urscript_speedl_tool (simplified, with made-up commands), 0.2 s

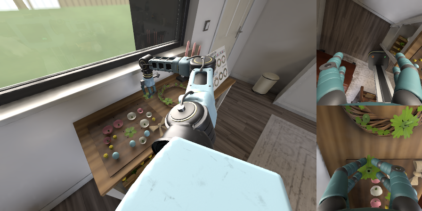R -62 479 590, 0 100 0, 65 0 -76, 8, tips 19 -13 131, 19 12 130, -19 24 131, -19 -25 131. L -529 299 -74, 0 100 0, 39 0 92, 112, tips 19 66 131, 19 -66 131, -19 -66 131, -19 66 131. Base. Head -67 45. Camera 582, 0 71 70, 100 0 0

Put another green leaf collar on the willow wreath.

right: speedl(in_tool([0.191, 0.138, -0.003, 0.00, 0.00, 0.00]), a=5)
right: rq_move(255)
right: set_thumb([0.000, 0.010, -0.005])
right: set_index([0.000, -0.015, -0.005])
right: set_middle([0.000, -0.010, -0.005])
right: set_ring([0.000, 0.015, -0.005])
left: speedl(in_tool([0.000, 0.000, 0.000, 0.00, 0.00, 0.00]), a=5)
left: rq_move(0)
left: set_thumb([0.000, 0.000, 0.000])
left: set_index([0.000, 0.000, 0.000])
left: set_middle([0.000, 0.000, 0.000])
left: set_ring([0.000, 0.000, 0.000])
set_base([0.000, 0.000, 0.00])
set_head([0.00, 0.00])
